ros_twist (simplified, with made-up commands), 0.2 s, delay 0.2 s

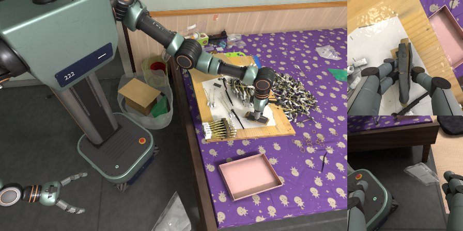R 261 -317 570, 52 62 -59, 73 -68 -7, 126, tips 0 -75 146, 12 74 147, -12 74 147. L 701 416 683, 24 7 -97, 21 -98 -2, 0, tips 0 10 147, 12 -9 148, -12 -7 148. Camera 683 -233 1390, -35 47 -81, 79 61 1

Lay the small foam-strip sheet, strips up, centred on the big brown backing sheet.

right_twist: {linear: {x: 0.000, y: 0.000, z: 0.000}, angular: {x: 0.00, y: 0.00, z: 0.00}}
right_gripper: {position: 0.126}
right_thumb: {thumb_x: 0.000, thumb_y: 0.000, thumb_z: 0.000}
right_index: {index_x: 0.000, index_y: 0.000, index_z: 0.000}
right_middle: {middle_x: 0.000, middle_y: 0.000, middle_z: 0.000}
left_twist: {linear: {x: 0.000, y: 0.000, z: 0.000}, angular: {x: 0.00, y: 0.00, z: 0.00}}
left_gripper: {position: 0.000}
left_thumb: {thumb_x: 0.000, thumb_y: 0.000, thumb_z: 0.000}
left_index: {index_x: 0.000, index_y: 0.000, index_z: 0.000}
left_middle: {middle_x: 0.000, middle_y: 0.000, middle_z: 0.000}
